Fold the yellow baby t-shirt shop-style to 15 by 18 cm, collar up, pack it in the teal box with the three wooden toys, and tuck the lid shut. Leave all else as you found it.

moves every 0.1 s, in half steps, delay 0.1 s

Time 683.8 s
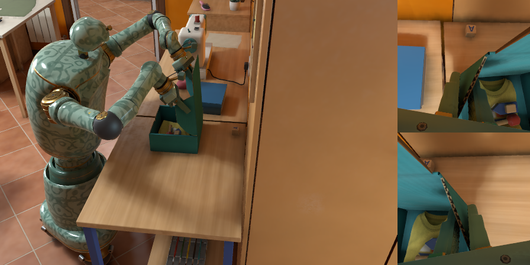C535 R492705578562578508512500401016e428675509 L499705637554581479463500407015e448660718

R497500508499504493500 L492500494499492493500
R498500510499506490500 L492500494501488492500
R499498511501512492500 L492500491499484493500
R499500511503520497500 L497500490496478495500
R499500511504526499500 L497500490494474500500
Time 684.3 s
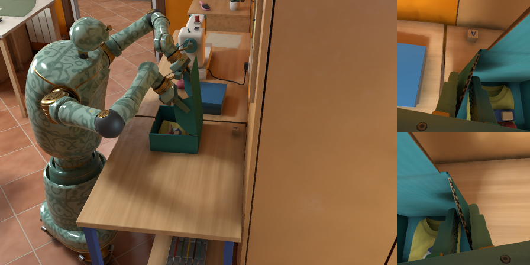C535 R492705580567575502503500400016e430674512 L498705635561578485476500403016e448657714

R498500510506530498500 L497500490494470502500
R498500510507532499500e516472534 L497500490493468501500
R499500511507534499500e514460538 L497500490494468500500
R499498511507532499500e510460536 L497498490493470501500
R499498508509526498500e508472530 L498500491490474501500
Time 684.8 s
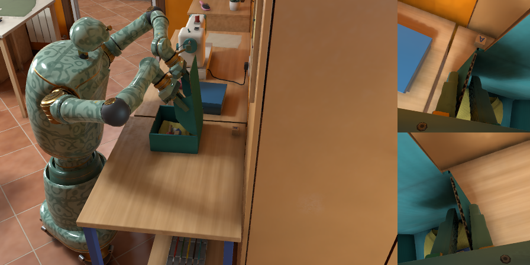C535 R492705583566574487474506404016e434667520 L497705632563578497504493400017e449651704

R499498508509522498500 L498498491492478499500
R499498508509518498500e506490516 L499500493492482499500
R500498506506512498500 L499498493494488500500
hold
hold
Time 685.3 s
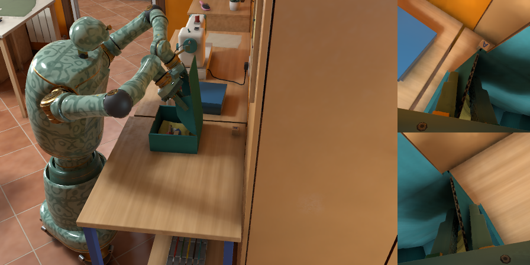C535 R492705584565574482462512408016e435664524 L497705631564577502518488402017e449648700

hold
R495500494501500502521 L498500507497500500521
R492500488503498500530 L496502514497502500530
R489502491503490497500 L491502511499512498500
R486502496502482496508 L485502505497520497539
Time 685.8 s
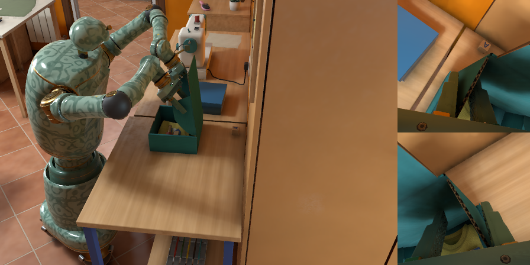C535 R491705582566574485465513407046e434665521 L496705633564577499514487402016e449649704

R484502500502476496500 L484502503497524497500
R483502501503474497507 L484502503497524497532
R484502500505478496500 L484502503497522497500
R484502500503480497500 L486502502497520497500
R487502500503484497500 L488502502496516498500
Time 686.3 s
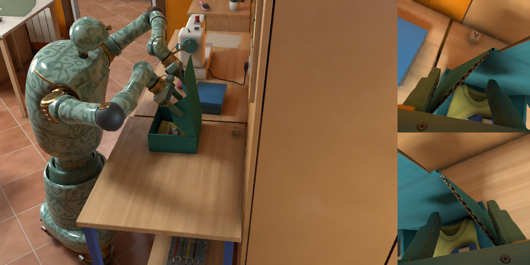C535 R487706582570572502486516402062e429671512 L492706634564575483493484402062e447655714

R493500501500488497500 L491500502497512497500
R496500501
hold
hold
R501496507500498500497 L498498494500500500497
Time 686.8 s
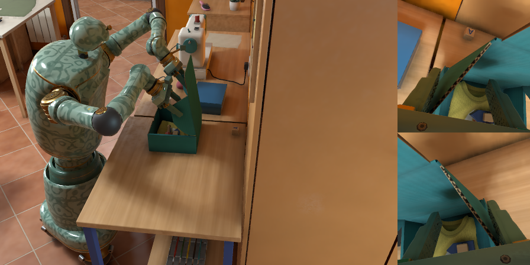C535 R486706582571571506491517402062e428672510 L491706634564574479487483402062e447657717

R503494516 L497496487500502500500
R505492522500496500500 L498494476
R505492522500496500500 L497494469500502500500
R501494520503494500500 L495494473498506501500
R498496520504492499500e503500503 L496492480496508501500
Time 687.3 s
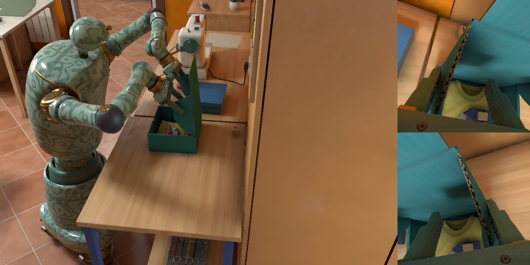C535 R487705587570571509495517402059e430672513 L491705628563574477485483403059e449656712

R501496520504488499497 L499494483496510501497
R503496519503486500500 L502494480497512500500
R506498516503486500500 L503494479497514500500
R506496516504484499500 L504494483496516501500
R505496515506484500500 L502496487494516500500
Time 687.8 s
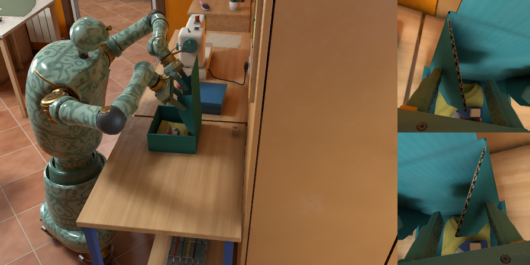C535 R488704591569570519506520402057e430673512 L492704624559574468475480405058e450659713

R503498510506486500500 L501498492496514498500
L500498494497510500500
R500500500500496500500
hold
hold
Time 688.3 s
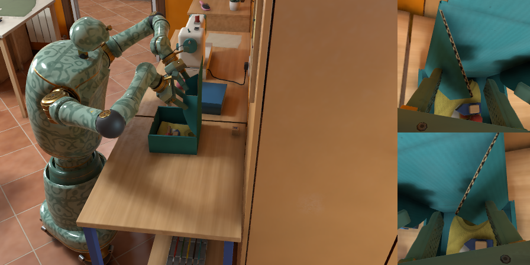C535 R489704593567570525513522403057e430675511 L492704622557573463468478408057e450661714

hold
R495500497 L494500505
R489500491500500500505 L489500512500500500505
R487498482 L488500520
R489498475501500502504 L494500526501500502504
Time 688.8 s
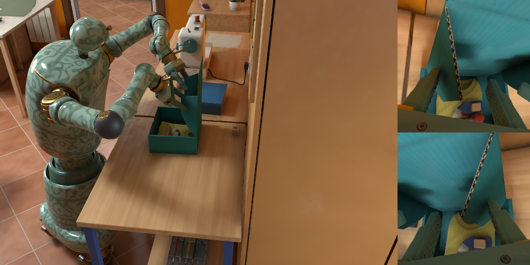C535 R487704590567570524513522403062e428676509 L491704625557573463468478408062e449661717

R499496474502500506500 L504496526501500507500
R509492474501500510500 L514492522501500510500
R510494475 L515494524501500507500
R505496478 L509498523
R498498486 L503498516
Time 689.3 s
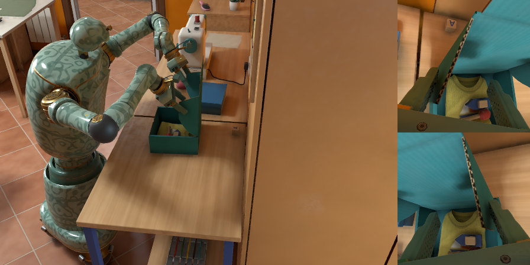C535 R488703583563573525512523403066e425676505 L493703632553577463469477408066e446663722

hold
hold
hold
R486486496 L488482505
R472470489 L478466514
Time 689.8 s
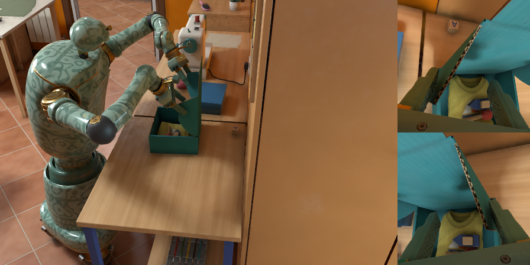C535 R487702582563573525511523403066e424676504 L493702633553577463469477408066e445663723

R461450486500498500500 L465458527498498501500
R460438487498494501495 L462462535495496504497
R471446493497488500500 L470476536488488508500
R483460499497482500496 L481492530482480513500
R492472499497480500500 L490500525479476515500
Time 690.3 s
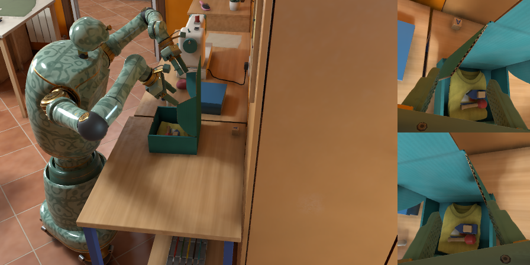C535 R479689580561573529520521404057e418671501 L485695641552576462479468408063e438661731

R494478500496478501497 L493500519477474517497
R494480502494478500500 L491498518477474517500
R493482504496478498496 L493498516479476515500
R494482502496478498500 L496500517479476515500e482502516
R496482501497478500500 L497500515479476515500
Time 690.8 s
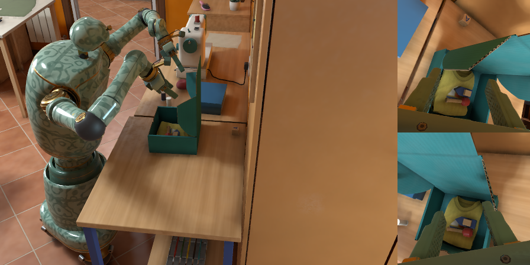C535 R478684580555574538539517410050e417670500 L483695646550576458507448415060e433663737

R494480502496478501500 L499498517479476515500
R495478504494478500495e497484503 L501498517479476515496
R498474504496476498500e500484506 L506500519479476518500
R500470503496476498500 L511504522479476518500
R504470505494476500500 L520508520480476517500
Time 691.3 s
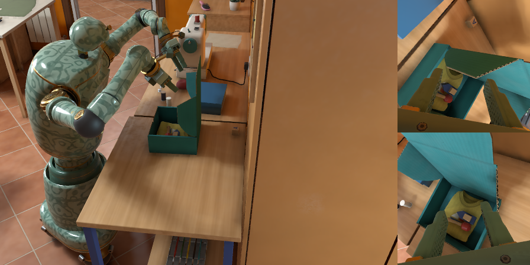C535 R478678581546576546558513420045e417667501 L485695651548575454535436432056e429666741

R506468508494474500497 L524510519480476517500
R509468508496474498500 L528510518480476517500
R512470508496476498500 L531512515480476517497
R512472508494476500500 L534516513479476518500
R513474510494474500500 L536516511479476518500
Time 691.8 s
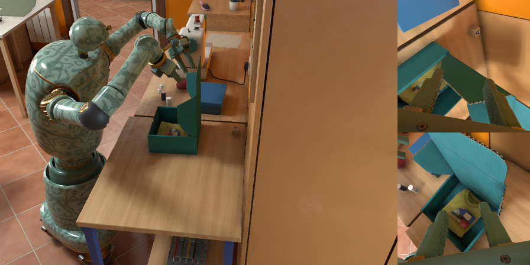C535 R481670583535578551575509435042e421663507 L493699655546574451560433455053e429669742

R515476508496474498500 L535516507480476517500
R515478508496474498497 L534516503480476517500
R518482509496474498500 L531518497480478520500
R521484509494472500495 L532520494480478520500
R522484507494472500500 L530522492480478520500
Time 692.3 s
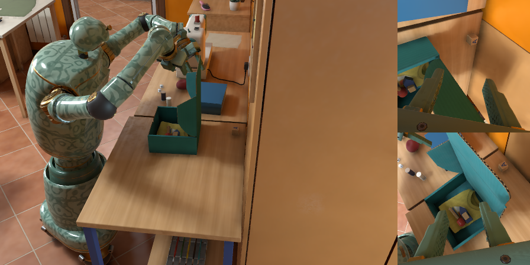C535 R486664585522581555590506456042e427658515 L503704655544573448578440483053e433671740

R523486509495472497500 L529522491479478518500
R526488509495472497500 L531524490479478518500
R526488509494472500500 L533526490480478520500
R528490511494474500500 L535528489480478520500
R529492512496478498500 L536532487481478521500
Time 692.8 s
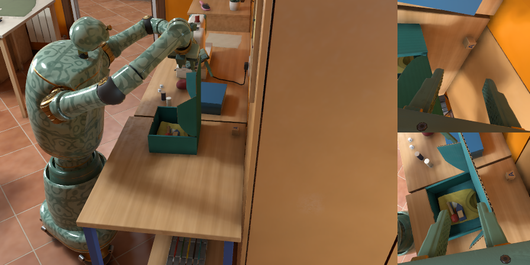C535 R493662587508584554598503481037e432652530 L512712652542571443589456511053e438674736

R526494515497484497500 L538534483481478521500
R527500516499488498500 L541538481481476521500
R527508519499490498500 L543546471483476520500e536508462
R526514525499494498500 L544552462486476520500
R522520526499496498500 L545552454487478519500
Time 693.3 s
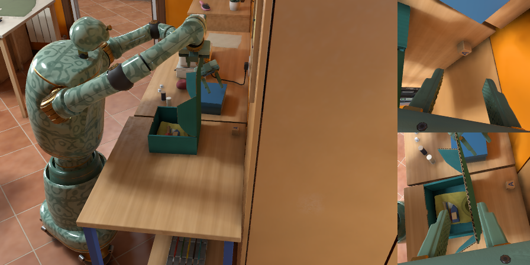C535 R501663592502584553600502492037e437650547 L524724645540570441591479536053e448677726

R518524527 L544552450487480516500
R511528528 L541554447488482513500
R505532527500500500500 L538554446489484512500
R501536526 L536552443491486511500
R498538525 L533548443494488508500
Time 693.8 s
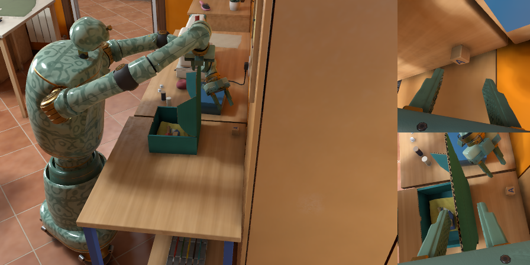C535 R504671600502585553600502493037e440655550 L535739631539569440586496552053e458686709

R497532518 L524536454497492505500
R496522511 L515522469497494503500
L507510486
L502500496
R498498501 L499498498
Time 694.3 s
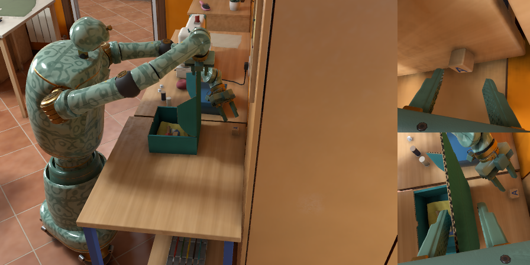C535 R504677603502585553600502493037e441658547 L539745624540569440583500556053e461690700

hold
L499500498
L502506493
L507514486
L512522480
L513528476
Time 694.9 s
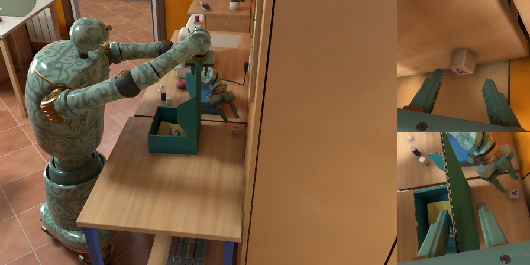C535 R504677603502585553600502493037e441658547 L540747621540569440583500556053e462693696

L515532474
L516530473
L512524480
L507514486
R497498500 L503506495
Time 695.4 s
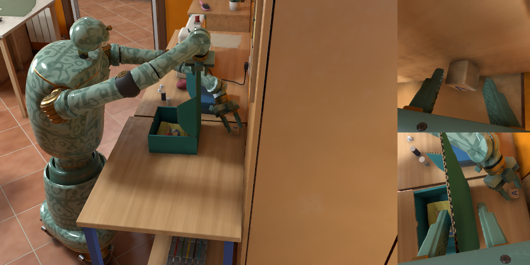C535 R504677603502585553600502493037e441658547 L544755615540569440583500555053e463700686

hold
hold
hold
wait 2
L499496498
hold
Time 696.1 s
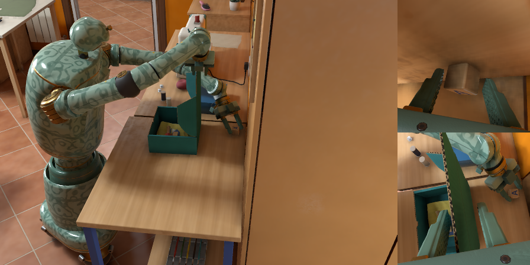C535 R504677603502585553600502493037e441658547 L544756614540569440583500556053e463700686

hold
hold
L500498500500500500495
hold
L497498500500500500495
L497498500
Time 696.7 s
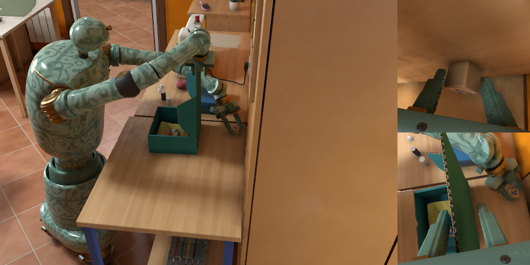C535 R504677602502585553600502493037e441658547 L544755614540569440583500556045e463700685

L500498500500500500495
L500498500
L497498500500500500495
L498498501500500500504
hold
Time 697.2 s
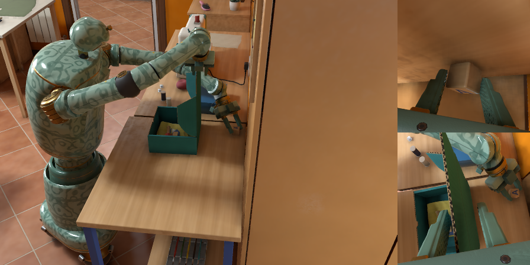C535 R504677603502585553600502493037e441658547 L544755614540569440583500556044e463700685

hold
hold
L491482511502502499500
L484464524502504496500
L474448540503506495500e493450566
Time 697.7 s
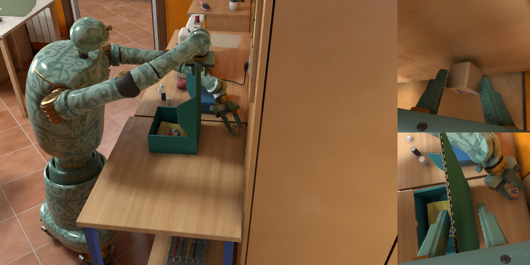C535 R504677602502585553600502493037e441658547 L543752617540569440584498555044e463697690

L466440550505508493500
L463438558508512494500
L463440561509514492500
L462444564513516491500
L462446564517518489500
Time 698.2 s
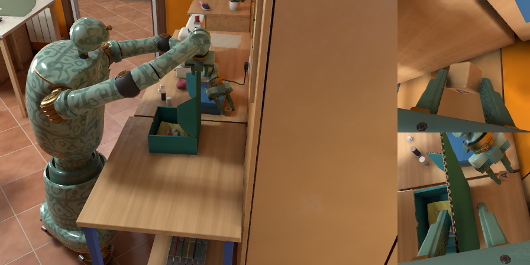C535 R504677603502585553600502493037e441658547 L534736632540571441588488545044e457683710

L459448563519522489500
L455452565521524490500
L447458561521526490500
L439466555523528491500
L430476547525530492500
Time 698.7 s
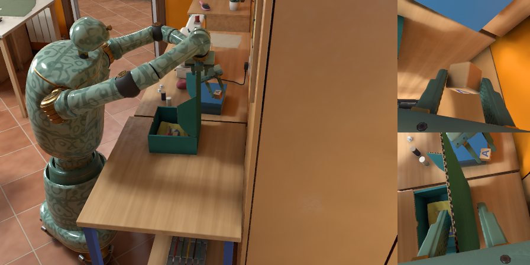C535 R504677603502585553600502493037e441658547 L521725649535577447594471521044e448677726

L425484538525530495500e464482538
L422490532524530498500e468478530
L418494530526530499500
L413494527525528502500
L410496524527526504500
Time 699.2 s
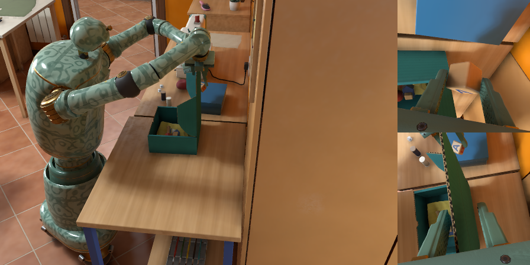C535 R504677603502585553600502493037e441658547 L499722658525587457594467488044e438672736

L409498517525520505500
L407502505522514507500
L407504490519508510500
L413504475518506511500
L420504458516506513500
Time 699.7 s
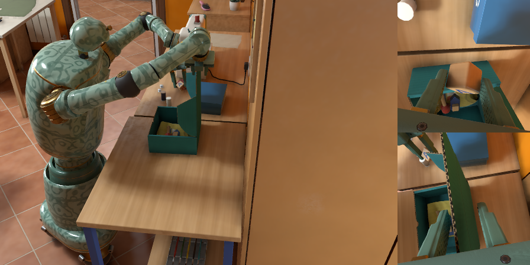C535 R503677603502585553600502493037e441658547 L475722657515595472593477472044e434667737

L431504443515504511500
L453504430512504511500e541442425
L477504417508502509500e539426404
L494504413506500508500e535432394
L503506414505500503500e533452393
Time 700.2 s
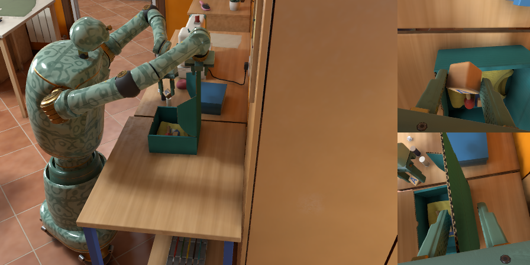C535 R504677602502585553600502493037e441658547 L465724638506598483594489468044e444651715

L512512416503502503500e533476403
L522522421
L536542438
L543558455
L541572471499500498500
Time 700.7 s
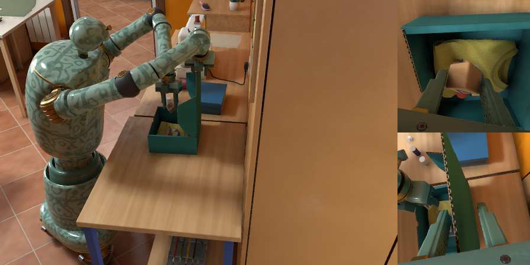C535 R504677602502585553600502493037e441658547 L472733620503599484594492467044e453653694

L533576483
L521562490
L510542497
L503528500
L500518500
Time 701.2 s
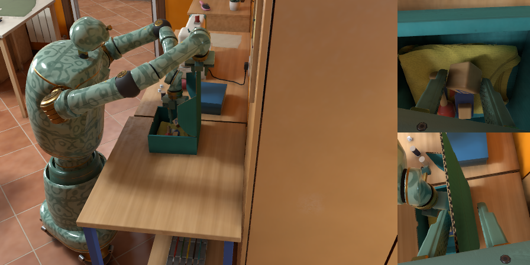C535 R504677603502585553600502493037e441658547 L477748617504599484594491467044e458662689

L500510500
hold
hold
hold
L497498500500500500513
hold
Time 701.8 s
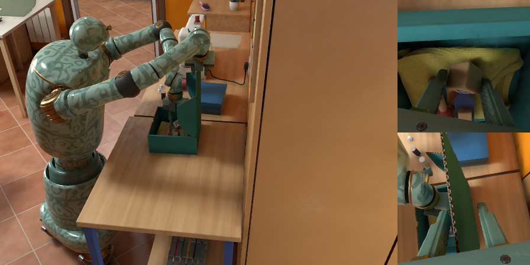C535 R504677603502585553600502493037e441658547 L477749617504599484594491467046e459663689

hold
hold
hold
hold
hold
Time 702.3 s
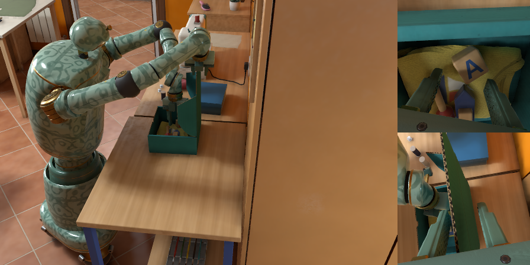C535 R504677603502585553600502493037e441658547 L477749617504599484594491467057e459663689

L500480500
L497456500
L493434501
L486424502500500500495
L472426508499502498500
